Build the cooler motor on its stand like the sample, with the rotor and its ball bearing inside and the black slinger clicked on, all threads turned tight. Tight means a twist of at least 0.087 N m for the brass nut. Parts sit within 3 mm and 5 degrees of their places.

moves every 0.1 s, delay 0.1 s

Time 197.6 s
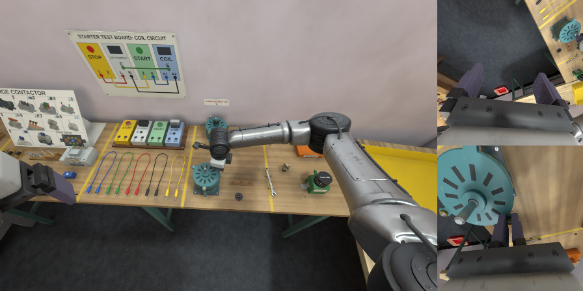C554 R502661341500600500533499594010e581596333 L429568269500600500580500560094e387540202

R498500500500560501500
R498500500500560501500
R498500500500560500500
R498500500500559500500e500506498
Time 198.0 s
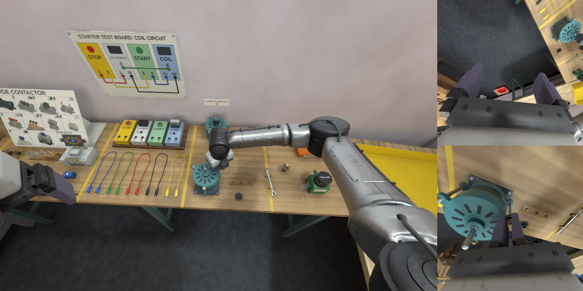C554 R502661341500600500592500539010e581599332 L429568269500600500580500560094e387540202

R498500500500559500500
R499500500500559500500
R499500500500560500500
R499500500501558500510
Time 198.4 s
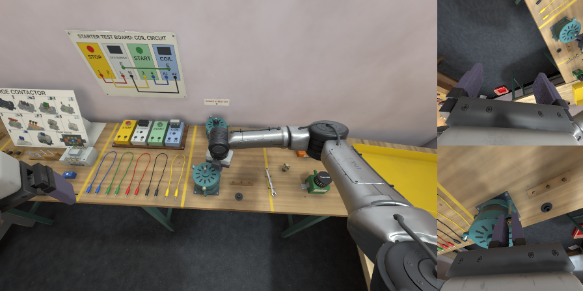C554 R502661341501600500591499459010e581602331 L429568269500600500580500560094e387540202

R499500500501550500507e500507497
R499500500500539500500
R499500500500523501500
hold
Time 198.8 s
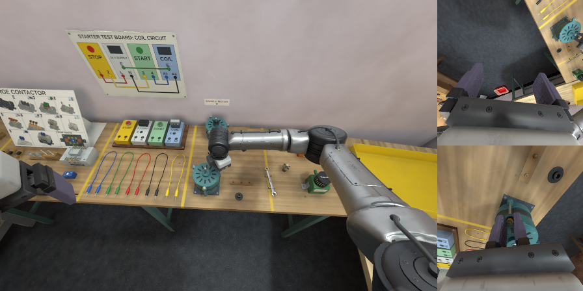C554 R502661341501600500543500409018e582605329 L429568269500600500580500560094e387540202

R501500500500501500500
hold
hold
hold
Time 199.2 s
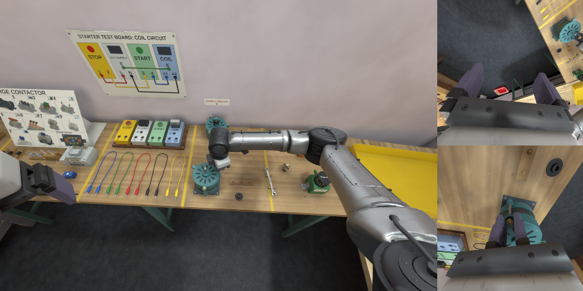C554 R502661341500600500535500406017e582606329 L429568269500600500580500560094e387540202

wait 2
R500500500500477500500
R500500500500454500500e499491504
R500500500500442500500
R500500500500442500500
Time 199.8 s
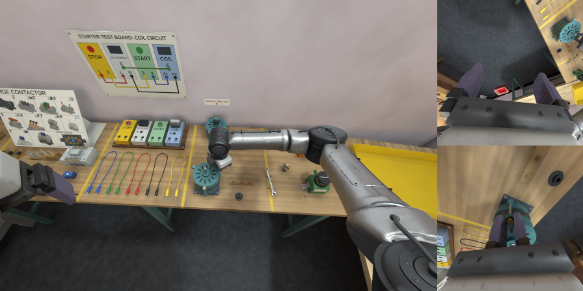C554 R502661341500600500562500422017e582604330 L429568269500600500580500560094e387540202

R500500500500441500500
R500500500500441500500e499490504
R500500500500441500500
R500500500500442500500
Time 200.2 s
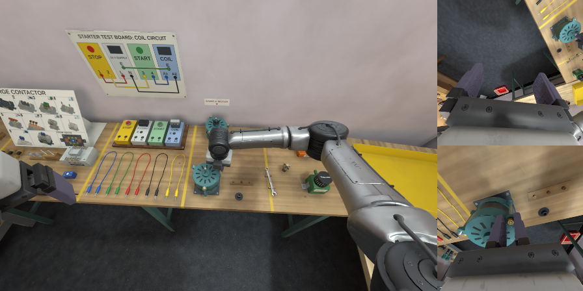C554 R502661341500600500600500493017e581601331 L429568269500600500580500560094e387540202

R500500500500442500500
R500500500500441500500e498492503
R500500500500441500500
R500500500500442500500
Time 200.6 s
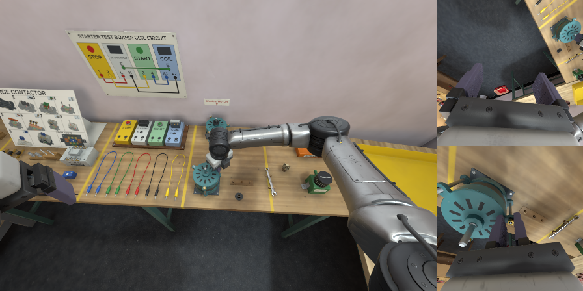C554 R502661341500600501572500569017e581598332 L429568269500600500580500560094e387540202

R500500500500441500500
R500500500500441500500e498491503
R500500500500442500500
R499499500500442500500
